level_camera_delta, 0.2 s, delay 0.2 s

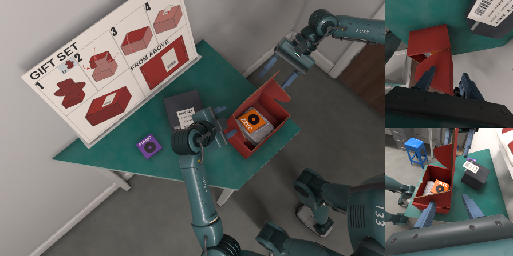R 232 876 454, -55 67 -50, -81 -31 49, 63. L 90 878 326, 54 67 50, -42 -30 85, 63. Base. Camera 1045, -1 94 33, 100 1 0

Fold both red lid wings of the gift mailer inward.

R505510476500500500500 L525510494500500500500
